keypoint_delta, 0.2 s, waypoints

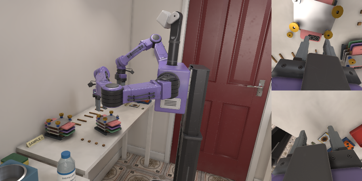R -92 398 1456, 0 100 0, -50 0 87, 60. L -182 434 1120, 0 100 0, -65 0 -76, 40. Base. Camera 566, 2 27 96, 100 -6 0

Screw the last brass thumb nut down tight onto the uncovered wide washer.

R500500500500500500500500500 L504504517523500489479500513 B500500500
